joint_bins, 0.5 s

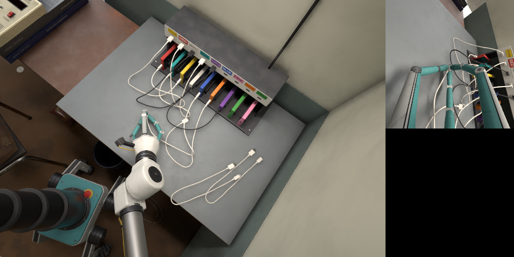R joints -37 53 -14 120 -6 -12 100, 432 -268 37, 75 38 -54, 63 -65 42, 6, tips 0 -10 198, 7 4 198, -9 5 199. Torso joints 465. Base. Camera 180 -464 841, 32 3 -95, 33 -94 8

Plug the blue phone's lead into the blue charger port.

118 125 146 126 143 145 139 0 128 128 128 128 128 128 128 128 128 128 128 128 128
